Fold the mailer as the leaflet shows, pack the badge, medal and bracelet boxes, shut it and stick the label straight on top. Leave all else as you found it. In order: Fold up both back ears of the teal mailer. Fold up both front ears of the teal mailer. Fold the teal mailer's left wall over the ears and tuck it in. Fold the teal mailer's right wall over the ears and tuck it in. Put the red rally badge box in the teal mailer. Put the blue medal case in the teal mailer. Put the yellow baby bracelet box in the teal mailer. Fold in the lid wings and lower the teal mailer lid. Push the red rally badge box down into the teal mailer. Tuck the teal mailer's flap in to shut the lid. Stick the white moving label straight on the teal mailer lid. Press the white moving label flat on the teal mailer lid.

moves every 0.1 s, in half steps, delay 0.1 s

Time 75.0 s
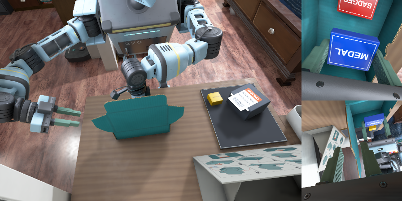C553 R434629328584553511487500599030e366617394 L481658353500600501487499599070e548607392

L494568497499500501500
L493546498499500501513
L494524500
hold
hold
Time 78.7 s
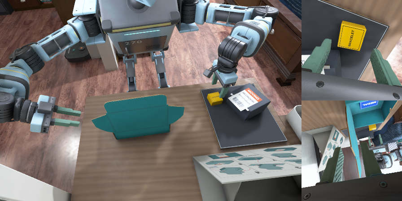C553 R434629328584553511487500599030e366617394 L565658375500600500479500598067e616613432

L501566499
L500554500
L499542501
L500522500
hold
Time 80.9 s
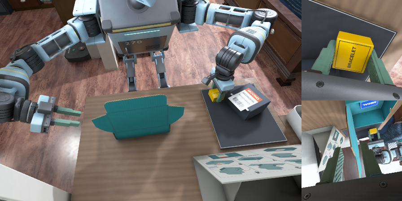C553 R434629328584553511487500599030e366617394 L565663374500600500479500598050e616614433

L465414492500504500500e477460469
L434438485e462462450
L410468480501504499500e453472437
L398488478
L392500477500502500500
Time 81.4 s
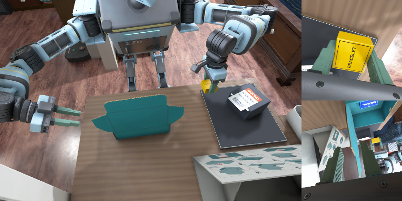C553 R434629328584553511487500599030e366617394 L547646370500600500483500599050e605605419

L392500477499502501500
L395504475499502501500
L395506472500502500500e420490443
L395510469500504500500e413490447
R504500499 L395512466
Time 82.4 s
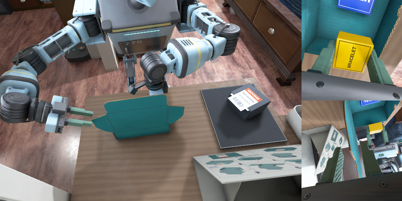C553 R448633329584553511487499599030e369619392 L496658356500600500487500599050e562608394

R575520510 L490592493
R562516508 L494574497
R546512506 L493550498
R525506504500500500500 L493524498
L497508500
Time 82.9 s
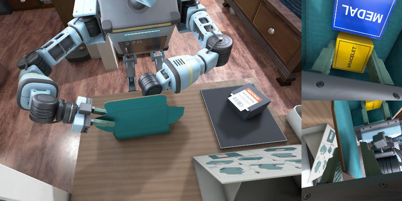C553 R463637331584553511487499599030e374621388 L493674354499600500487500599050e560617393

hold
R499500499500500500470 L500502500500500500513
hold
hold
hold
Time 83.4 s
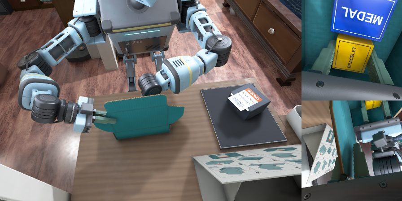C553 R463637331584553511487499599002e374621388 L493674354500600500487500599050e560617393

hold
hold
hold
hold
L501464499
L501428499
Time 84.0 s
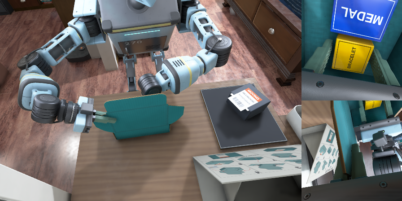C553 R463637331584553512487499599002e374621388 L493672354499600500487500599063e560616393

L504414502500500508500
L510420505498500518500e542468513
L518428505496500528500e560476518
L523434504497500532460
L534446504497500535460
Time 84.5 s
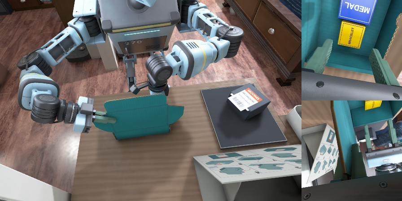C553 R463637331584553511487499599002e374621388 L496653355484599498487500599063e568608395

L545456502496500537460
L557464499496500534460
L562466497496500534468
L564468495497500535500
L564470495497500535500
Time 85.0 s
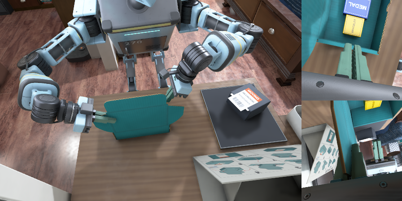C553 R463637331584553511487499599002e374621388 L510641355453588494487500599000e590613405

L558472490497500535500
L553472481497500535500
L545474466496500534500
L539476453494500535500
L533478445496500537500
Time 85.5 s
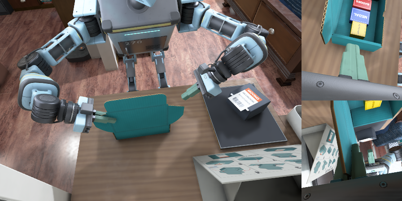C553 R463637331584553511487499599002e374621388 L526633348425566490487500599000e603623416

L528482439497500532500
L510496437498500518500
L485510440498500507500
L449520460
L428526487500498500522e473506479
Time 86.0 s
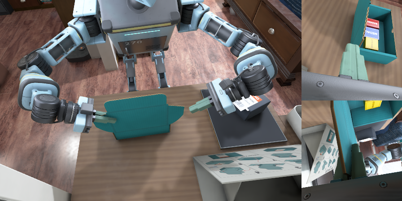C553 R463637331584553511487499599002e374621388 L527632333415552490488500599000e596626410

L441520522
L466508545500500500540
L466504543500502500530
L450504525501502499500
L438502503
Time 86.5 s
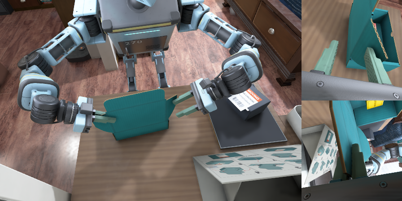C553 R462637332584553513485499599003e374621388 L514635339416552489487500599046e596629410

L435502492500500500486
L447500487
L461500487500500500461
L478500488
L489500488
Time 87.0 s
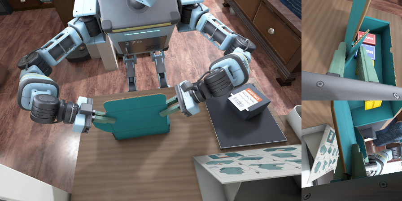C553 R462637331584553512487499599002e374621388 L501635337416553490488499599013e589628405

L493500495
hold
L494500500500498500500
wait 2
R506500503500500500513 L496500498
R501496501 L499500499
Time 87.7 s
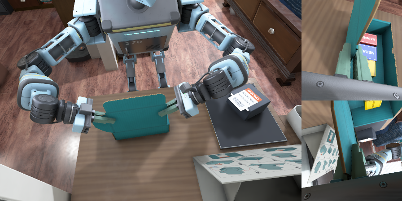C553 R462637331584553511487499599002e374621388 L501635336416553490488500599006e587628404

R479474498
R449448492e486470508
R440436491497500500500
R445440488
R463464475500500500500
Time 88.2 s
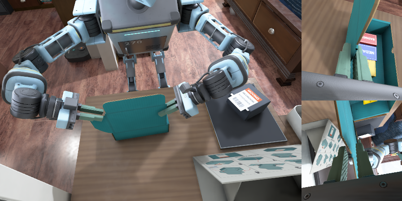C553 R451624329584553511487500599015e371615390 L501635336416553490488499599006e587628404

R482494462500500500484
R493542471
R495576494501500501506e494530503
R495570527e467532523
R502540550500500500540e452520536
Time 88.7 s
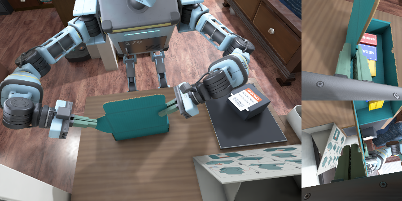C553 R448634326584553511487499599015e372619390 L501635336416553490488500599006e587628404

R519518547500500500531 L500500500
R538510533
R555504518
R560502509500498500487
R555500501
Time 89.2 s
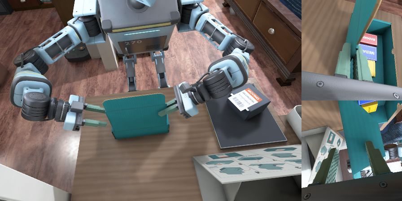C553 R457637333584553511487499599041e370621391 L501635336416553490488499599006e587628404

R543498496500500500460
R529498493
R519500494
R511500498
hold
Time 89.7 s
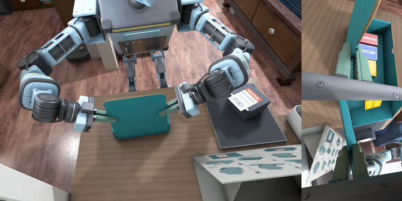C553 R463636332584553512487499599006e374621388 L502635336416553490488500599006e587628404

hold
R502500511485502498500e475498517 L494502511486498499500
R498502524469502496500e455500531 L495502524470498497500
R496504531463502496500 L495504530465498497500
R496506528466502496500 L495506530466498496500
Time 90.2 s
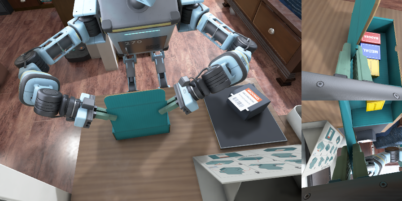C553 R463637336585552503487517598006e367622393 L501636340417552481488517598006e593629408

R496506525466502496500 L495508527468498497500
R496508525465502494500 L496510525468498497500
R499510525465502494500 L496512525468500497500e531506528
R498512524465500494500 L496514525468500497500
R498514524466500496500 L496516525466500499500
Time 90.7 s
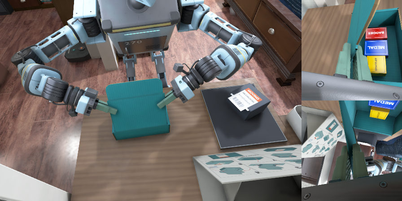C553 R462639342587548488488544589006e359625401 L500638346419548466489545589006e600631414

R498514521468502495500e473504533 L496516523469500499500
R499508514480502496500 L498510515480500499500
hold
hold
hold
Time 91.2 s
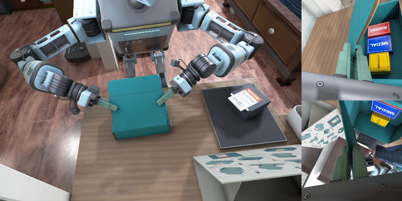C553 R461641346588543480489560579006e354626407 L500640350420542457491561579006e604633419

L507502510501500501532
L520498522501500501534
L543488529
L564474528503498500518
R479502486 L570452511512492489500
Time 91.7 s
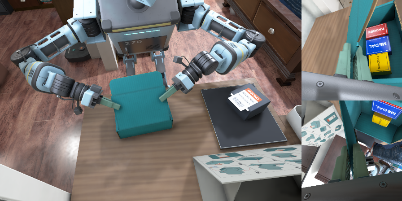C553 R464641348589543483487559579007e355626406 L503639355419542458490561579006e607633422

L551436496519488480500
L492436486521488475500
L451444483519488477500
L425456490519488480500e427426424
L415470500519488480500
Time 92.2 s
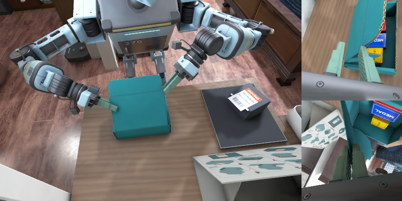C553 R461641346588543479490560579005e354626407 L506624353434562459492549587024e604619417

L398480507518490481500
L384490507516490482500
L378500504518488484500
L375506504518488487500
R496504493500502503500 L521508497496502504500
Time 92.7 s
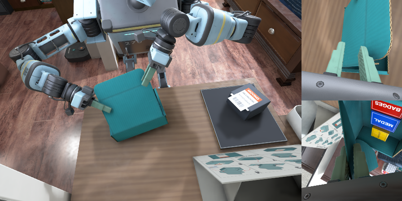C553 R460641346588542479490561579007e353626408 L479618356454582467492533594024e573598399

R460504480500508503500
L565496497
hold
hold
R504504502 L511498498500500500500
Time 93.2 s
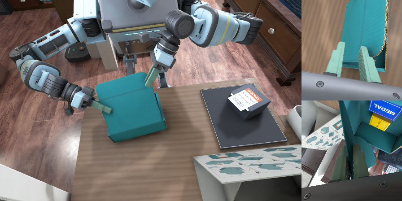C553 R455641344587543476492561579007e352626410 L491617355450578464492538592024e585602404

R513506505 L526496495
R515506505 L523492492
R517506506 L509490489
R517506506 L479490489503498497500
R513506505 L451492491506496495500
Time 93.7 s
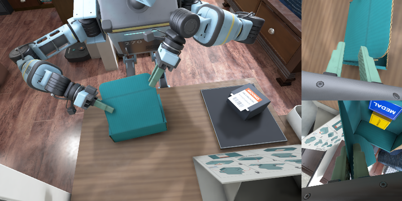C553 R459642345586545475491561578007e353626408 L493615353450579464491537593024e585601404

L427496494507494490500
R503504503 L417498495509494489500
L414500501509494492500
L421506505509494492500e417472484
L433506507507494493500
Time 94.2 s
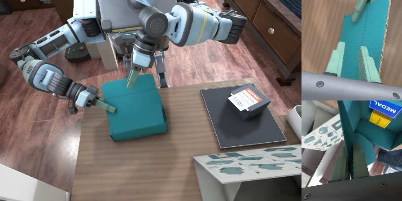C553 R459642345586544475491562578007e353626408 L472615353459586469490530595024e562594397

L447504505504496496500
L472502502503498497500
hold
L500500500
hold
hold
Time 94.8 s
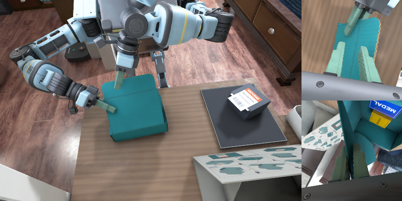C553 R460642345586544475491562578007e353626408 L465616353462587470488527595024e554592396

R508504503503498497500
R514504503503496500500
R517506503501496501500
R513506502501498501500
R507504502
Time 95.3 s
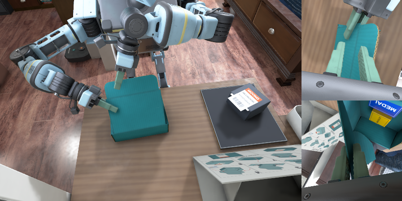C553 R462642345585547477487562578007e354625406 L465616353462587470488527595024e554592396

hold
hold
L492478527500500500476
R503502500504500496500 L482464555499500499500
R503498494514500498500 L478490561491500487500
R505492487525500501500e519488477 L482534552487498474500
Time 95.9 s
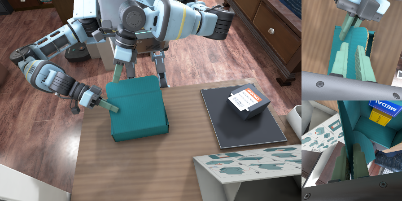C553 R462642345585547478487560579007e356625405 L462611361463587469489529595000e552587397

R505490482531500501500 L489562532486498470500
R505490482528500501500 L495574518484498468500
R503494489517500501500 L498580510484498468500
L500582506484500468500
L500584497484500474500
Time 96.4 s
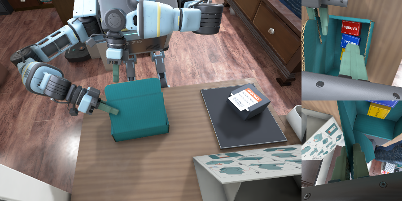C553 R463639341584553488485543589007e360623399 L460630367489589456498544590000e541586397

R500502500501502499500 L499586484484498480500
L501588469486496485500
L502586455488498490500e473532492
L503584448492498494500
L503576448496500498500
